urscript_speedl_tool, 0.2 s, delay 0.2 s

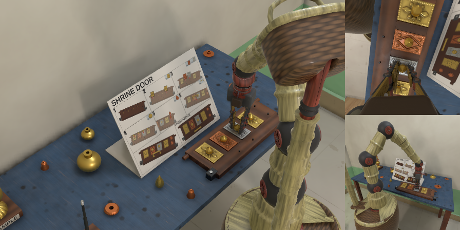R 249 1373 1401, 0 100 0, -88 0 48, 24. Base. Camera 1422, 0 69 73, 100 -1 0

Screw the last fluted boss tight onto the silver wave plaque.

speedl(in_tool([0.000, 0.000, 0.000, 0.00, 0.00, 2.05]), a=5)
rq_move(228)
set_base([0.000, 0.000, 0.00])
